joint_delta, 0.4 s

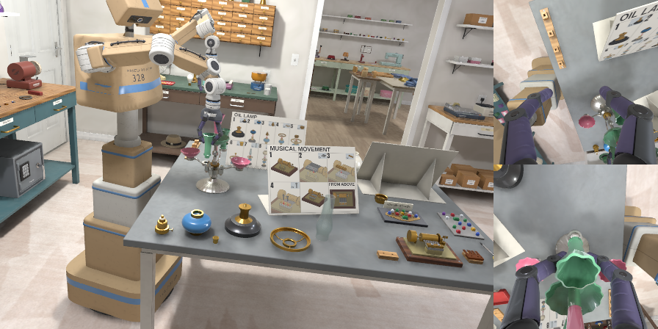R joints 108 -3 -131 60 -60 38 -24, 475 -127 259, -5 2 -100, -100 -1 5, 23, tips 0 -19 145, 0 21 146. L joints 143 42 -122 129 -72 33 -9, 302 290 393, 0 0 -100, 100 0 0, 72, tips 0 45 146, 0 -44 146. Torso joints 587. Base. Camera 1012 -1571 766, -23 90 -36, 95 28 10

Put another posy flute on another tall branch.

R501504501504500498500485t500514495i500476490 L496495502497502499503501t500500500i500500500 B500500500
